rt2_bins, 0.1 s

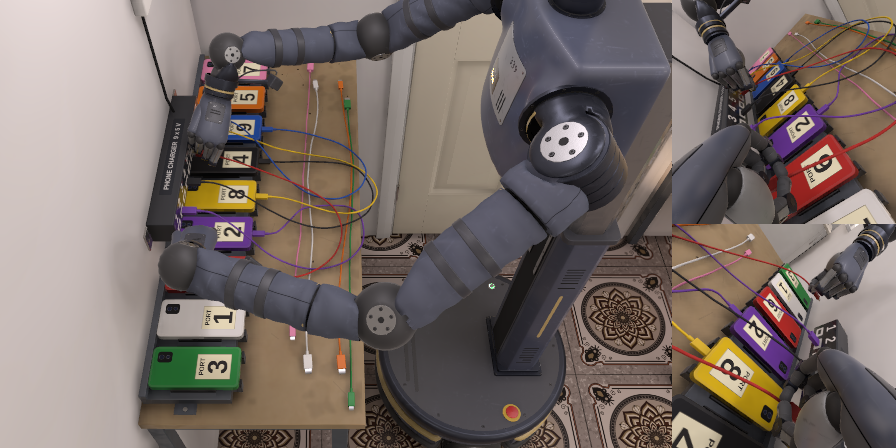R 648 -104 114, 30 -2 -95, 5 100 0, 0, tips 17 41 107, 19 53 108, 6 46 62, -10 44 56, -22 42 51. L 626 164 118, 10 -5 -99, -1 100 -5, 0, tips 19 -41 106, 19 -53 107, 7 -45 63, -10 -43 56, -22 -42 51. Base. Camera 393 792 1144, 0 -58 -82, -100 0 0

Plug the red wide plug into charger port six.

0 128 128 128 128 128 128 255 128 125 131 127 130 131 128 128 127 128 128 128 128 128 127 128 128 128 128 128 128 255 128 128 128 128 128 128 128 128 128 128 128 128 128 128 128 128 128 128
